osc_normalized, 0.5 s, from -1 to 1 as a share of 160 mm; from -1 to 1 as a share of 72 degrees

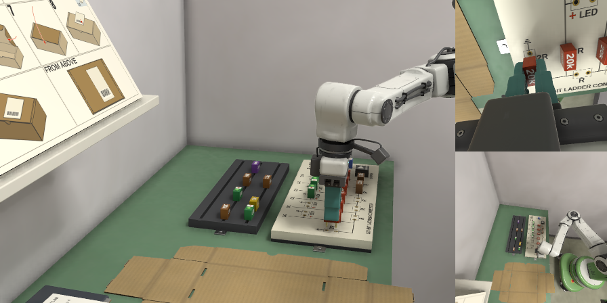R 707 -75 41, 0 0 -100, 1 -100 0, 15. Base. Camera 615 1076 530, 25 -92 -30, -97 -26 0

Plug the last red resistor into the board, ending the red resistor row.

[0.001, 0.000, -0.149, 0.000, 0.000, 0.000, 1.00, 0.000, 0.000, 0.000]
